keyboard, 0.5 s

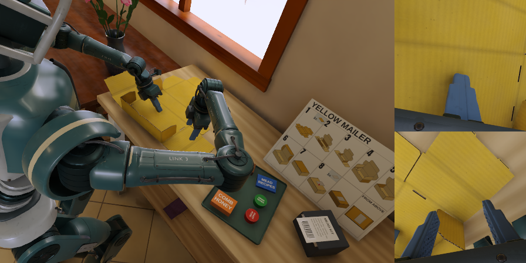R 103 670 649, -13 99 7, 19 10 -98, 60. L -29 756 832, 50 86 -13, 57 -44 -69, 0. Base. Camera 773, 13 71 69, 98 -18 0

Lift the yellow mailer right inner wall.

R> d42 f66 s23 i2 q32 l5 z10
